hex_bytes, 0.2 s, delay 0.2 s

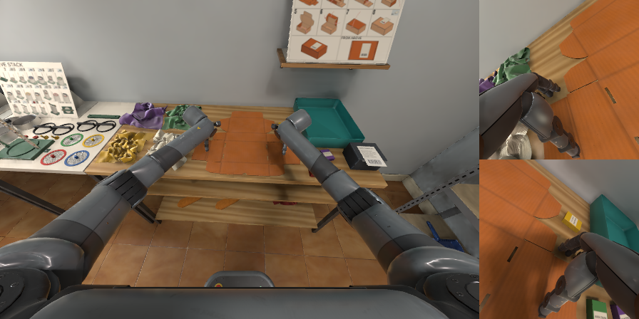R 229 575 578, -3 99 -13, 26 13 96, 96, tips 17 -13 122, 29 106 123, 6 107 124, -18 107 121. L -170 575 602, 2 99 -13, 16 -13 -98, 96, tips 17 13 122, 29 -106 123, 6 -107 124, -18 -107 121. Base. Head 0 50. Camera 1398, 0 77 64, 100 0 0

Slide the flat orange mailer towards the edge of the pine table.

7E97A87F68008008000008008008008008008008008008008008008007EC8687EB800800800000800800800800800800800800800800800800800800800800800
